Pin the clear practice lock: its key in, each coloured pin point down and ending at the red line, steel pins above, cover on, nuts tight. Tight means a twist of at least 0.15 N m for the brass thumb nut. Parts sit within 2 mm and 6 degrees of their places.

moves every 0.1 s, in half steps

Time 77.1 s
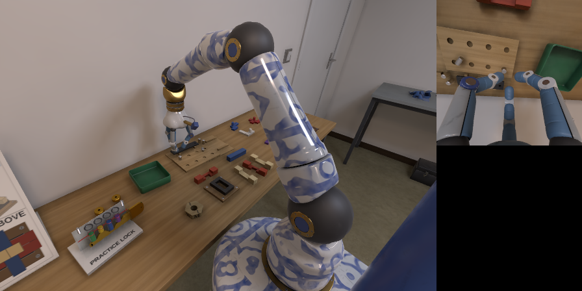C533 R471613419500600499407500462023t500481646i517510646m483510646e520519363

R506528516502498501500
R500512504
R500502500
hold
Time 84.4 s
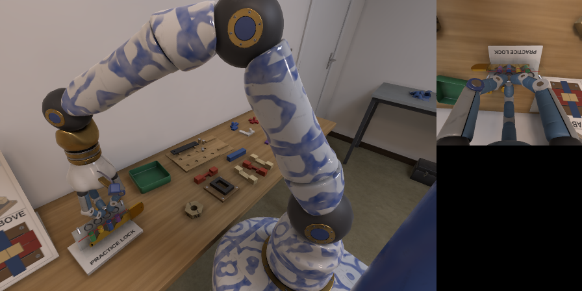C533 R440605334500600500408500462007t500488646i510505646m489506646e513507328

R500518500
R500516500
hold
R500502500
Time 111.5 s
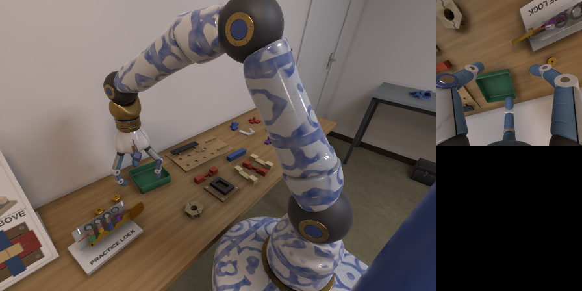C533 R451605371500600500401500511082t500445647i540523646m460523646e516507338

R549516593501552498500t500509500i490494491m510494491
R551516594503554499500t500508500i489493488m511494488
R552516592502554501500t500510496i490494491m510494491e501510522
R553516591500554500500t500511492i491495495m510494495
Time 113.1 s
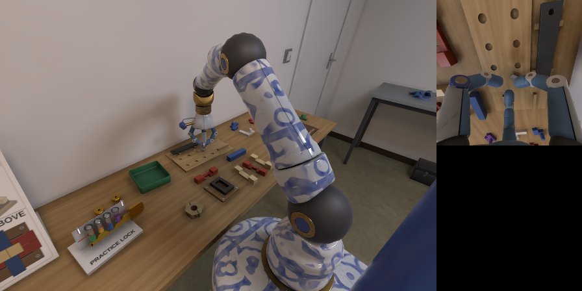C533 R493621435500600499488501599021t500480632i515509632m485509632e518523366

Ri502501501
R500500500m499501500
hold
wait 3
R500512500
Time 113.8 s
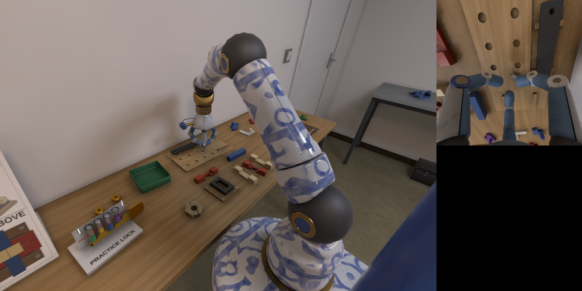C533 R493621435500600500488500599024t500480632i517510633m483510633e518523366

R500524500500498500500
R500530500
R500532500
R498528499
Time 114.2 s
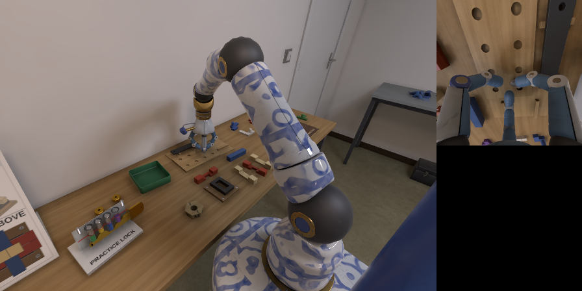C533 R493627435500600500487500599024t500480632i517510633m483510633e517525368

R498518499
R500508500
hold
hold
Rt500505500i496498500m504497500
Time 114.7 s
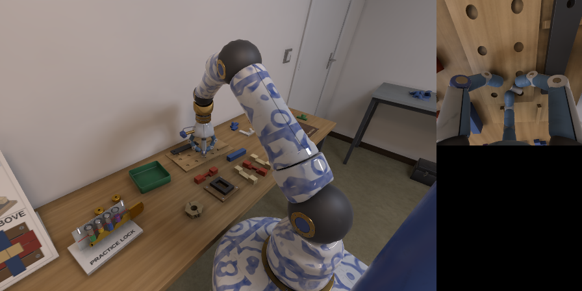C533 R493630435500600500487500599024t500480632i517510632m483510633e516526369

hold
Rt500505500i496498500m504497500
Rt500504500i496498500m504498500
Rt500504500i496498500m504498500
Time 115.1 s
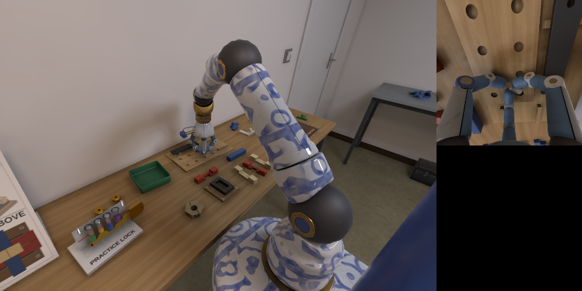C533 R493630435500600500487500599013t500486632i513508633m487507633e516526369

Rt500504500i501500500m500501500
Rt500504500m500501499
Rt500504500
Rt500504500
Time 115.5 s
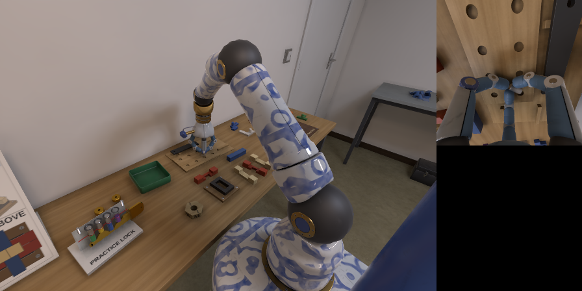C533 R493630435500600500487500599010t500492632i514507632m487507632e516526369

Rt500504500
Rt500500499i497499499m503498499
Rt500500498i495498497m505497497
Rt500500498
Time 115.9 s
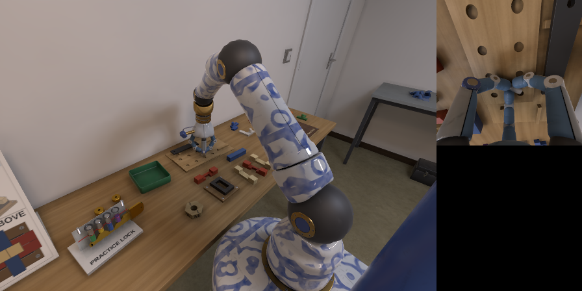C533 R493630435500600500487500599007t500494631i513507632m488506632e516526369

Rt500502499i495498498m505498498
R500498500
R500496500
R500490500
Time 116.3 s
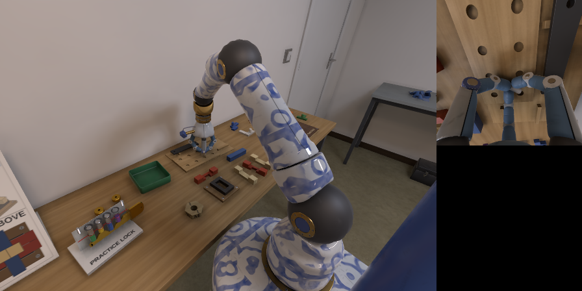C533 R493630435500600500487500599005t500494631i512506632m489505632e516526369

R500484500
R500480500m504499497
R500478500
R500472500
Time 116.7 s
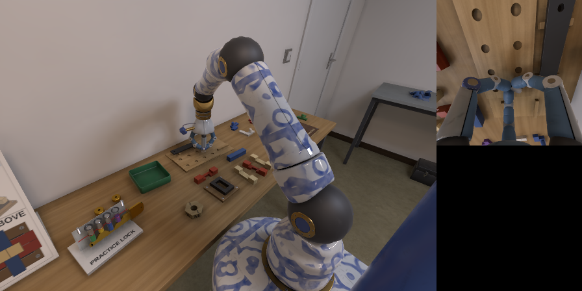C533 R493626435500600500487500599005t500495631i512506632m489505632e517525368

R500464500
R500470500
R500486500
hold
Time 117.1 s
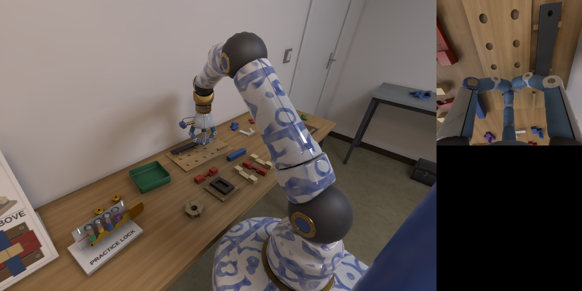C533 R493620435500600500487500599005t500495631i512506632m489505632e518523366

Ri495499497
hold
hold
hold
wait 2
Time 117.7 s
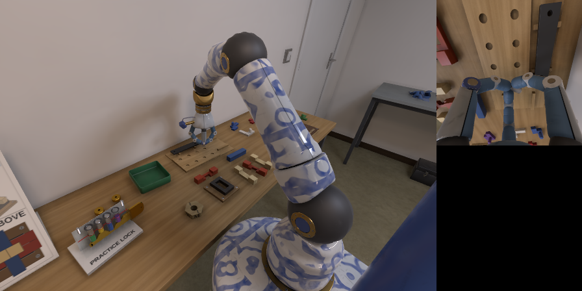C533 R493620435500600500487500599005t500495631i512506632m489505632e518523366

R498478495
R492460485500504500500
R476460456500514500500m505499498
R461470427500522500500
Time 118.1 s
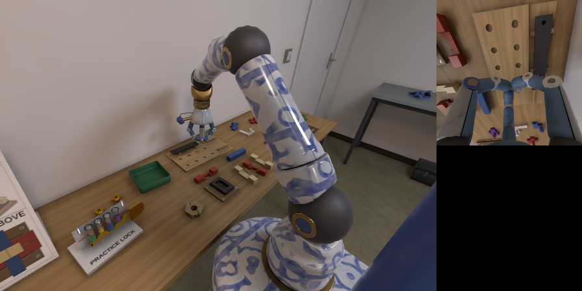C533 R490614430500600500492500600005t500495631i512506632m489505632e518518361

R455472413500524500500
R453474412500524500500
R455474413500526500500
R455474413498526499500
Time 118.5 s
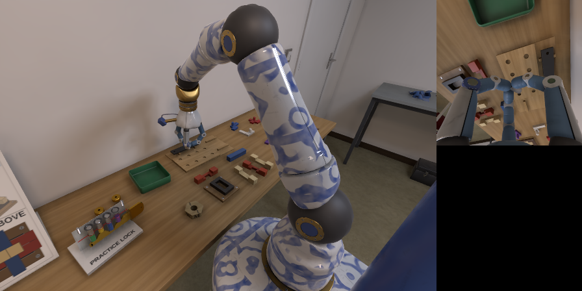C533 R480608411500600501511499599005t500495631i512506632m489505632e517510347

R453472412498526499500m505500497
R452474414498526499500
R453474412500526500500
R453474412500524500500
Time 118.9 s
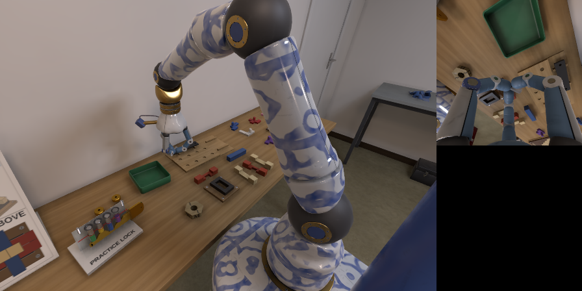C533 R470602391500600501531499595005t500495631i512506632m489506632e519506335

R453474412498524499500
R455474413498526499500
R455474413500526500500
R453474412500526500500
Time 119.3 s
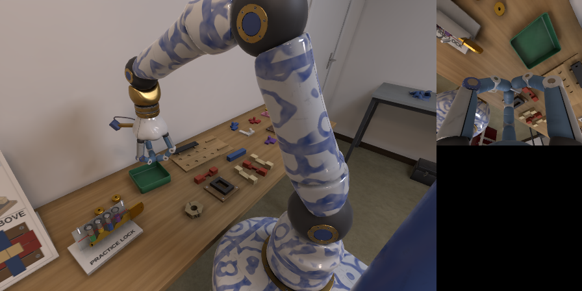C533 R460597371500600501548499588005t500495631i512506632m489506632e520503326

R453474412500526500500
R452474414500526500500
R452474414497526501500
R454476415497524503500
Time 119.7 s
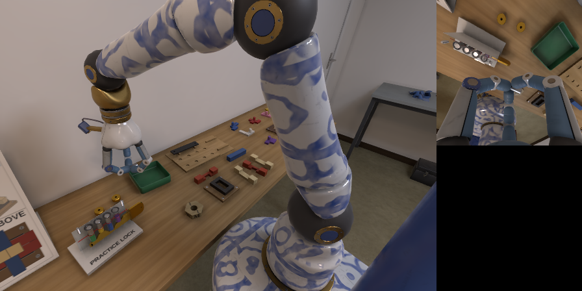C533 R449591351500600500565500576005t500495631i512506632m489506632e519503320

R463484428487522514500
R472496445474518528500
R486508469463510538500m505499497
R495514487457504544500
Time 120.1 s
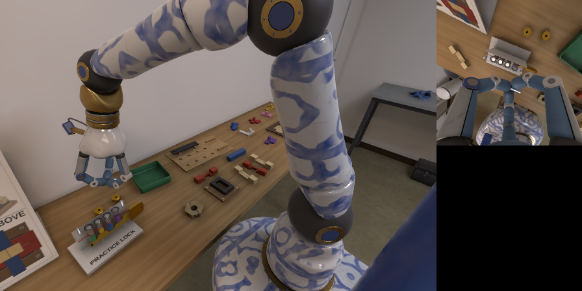C533 R443590338482597484572524565005t500495631i512506632m489506632e524501320

R502518496458502547500
R504520502458502547500t500500501
R504522506458502547500e494506532
R506524507458502549500
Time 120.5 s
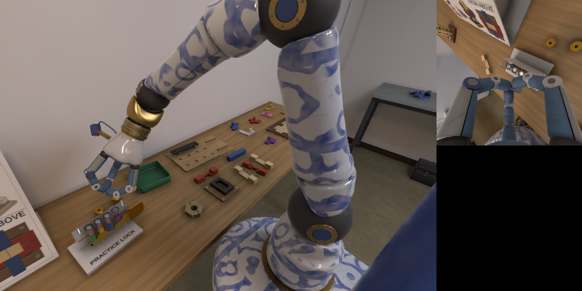C533 R442593336453576456557565550005t500494632i512506632m489505632e527500326

R504524506459502549500t500501499
R503522508460502548500
R501522507461502546500
R502522505462502544500
